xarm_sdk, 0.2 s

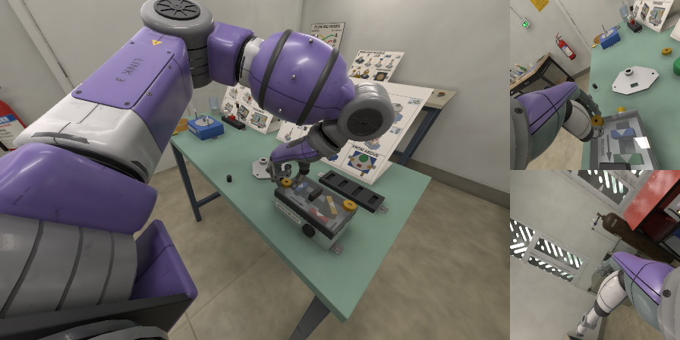R 454 -298 496, 96 27 5, 28 -95 -11, 96, tips 15 -12 123, 21 106 124, 4 106 125, -13 107 122. L 438 259 92, 0 0 -100, 33 -94 0, 18, tips 15 -30 125, 24 -63 125, 6 -63 125, -10 -43 56. Base. Head 49 37. Camera 168 66 375, 52 60 -61, 76 -65 0
right.set_servo_cartesian([453.6, -298.2, 495.6, -67.1, -83.1, -96.7])
right.set_gripper_position(850)
right.move_thumb(15.0, -12.0, 123.1)
right.move_index(21.1, 105.6, 124.2)
right.move_middle(4.0, 106.3, 125.3)
right.move_ring(-12.5, 106.7, 121.6)
left.set_servo_cartesian([437.9, 259.2, 92.2, 179.8, 0.1, 19.4])
left.set_gripper_position(158)
left.move_thumb(15.1, -30.1, 124.5)
left.move_index(23.7, -63.4, 125.4)
left.move_middle(5.5, -62.6, 125.0)
left.move_ring(-10.0, -43.0, 56.0)
base.move(0.0, 0.0, 0.0)
head.move(49.5, 37.5)

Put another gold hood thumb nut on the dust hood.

right.set_servo_cartesian([453.7, -298.1, 495.8, -67.0, -83.1, -96.9])
left.set_servo_cartesian([437.4, 259.9, 91.3, 180.0, 0.2, 0.9])
left.set_gripper_position(29)
left.move_thumb(17.1, -46.7, 119.5)
left.move_index(21.7, -52.4, 122.4)
left.move_middle(6.5, -57.1, 123.0)
left.move_ring(-10.0, -42.2, 56.5)
base.move(-0.1, 0.2, 0.0)
